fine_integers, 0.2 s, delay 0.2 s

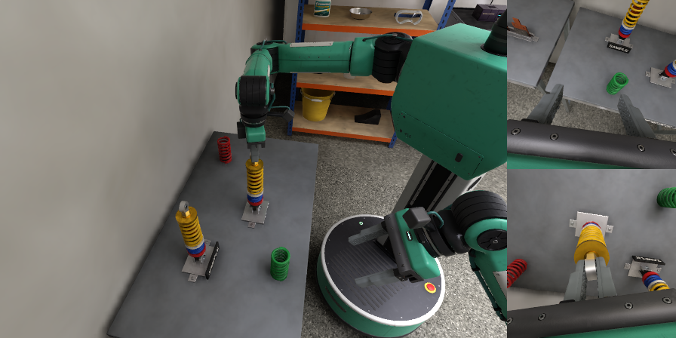R 551 -272 1030, 0 0 -100, 43 90 0, 14. L 566 136 1076, 57 -43 -70, -61 -79 0, 76. Base. Camera 872 259 1584, -37 -61 -70, -85 53 -2
55073,-27226,102990,6912,30601,34,1391,56624,13558,107626,25483,-8621,10659,7601,0,0,0

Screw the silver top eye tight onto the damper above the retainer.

55102,-27213,102990,13363,28408,2,109,56637,13537,107617,25487,-8623,10657,7601,2,-3,3
